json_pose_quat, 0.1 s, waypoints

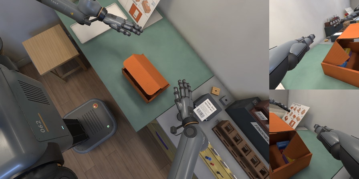R 563 -219 936, -3 52 -86, 77 56 31, 28, tips 57 103 74, 33 142 96, 6 153 102, -22 144 97. L 539 192 949, 4 -51 -86, -77 53 -35, 28, tips 60 -103 74, 33 -143 96, 6 -153 101, -22 -144 97. Base. Camera 317 -180 1595, 18 16 -97, 82 -56 6
{"right": {"position": [0.563, -0.219, 0.936], "rotation": [0.129, -0.407, -0.873, -0.236], "gripper": 0.028, "thumb": [0.057, 0.103, 0.074], "index": [0.033, 0.142, 0.096], "middle": [0.006, 0.153, 0.102], "ring": [-0.022, 0.144, 0.097]}, "left": {"position": [0.539, 0.192, 0.949], "rotation": [0.095, 0.417, -0.869, 0.249], "gripper": 0.028, "thumb": [0.060, -0.103, 0.074], "index": [0.033, -0.143, 0.096], "middle": [0.006, -0.153, 0.101], "ring": [-0.022, -0.144, 0.097]}, "base": [0.000, 0.000, 0.000]}

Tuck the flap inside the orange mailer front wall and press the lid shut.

{"right": {"position": [0.569, -0.219, 0.925], "rotation": [0.172, -0.420, -0.871, -0.189], "thumb": [0.058, 0.103, 0.074], "index": [0.034, 0.142, 0.096], "middle": [0.006, 0.153, 0.101], "ring": [-0.022, 0.144, 0.098]}, "left": {"position": [0.509, 0.185, 0.965], "rotation": [0.077, 0.416, -0.880, 0.216], "thumb": [0.059, -0.103, 0.074]}}
